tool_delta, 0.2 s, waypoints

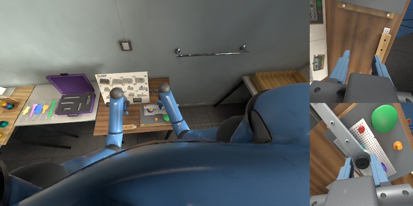R 53 755 380, 0 100 0, -34 0 -94, 37. L -218 734 327, 0 100 0, 8 0 -100, 49. Base. Camera 905, 0 89 47, 100 0 0

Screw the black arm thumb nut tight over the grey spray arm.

R500500500500500447500 L500500500 B500500500
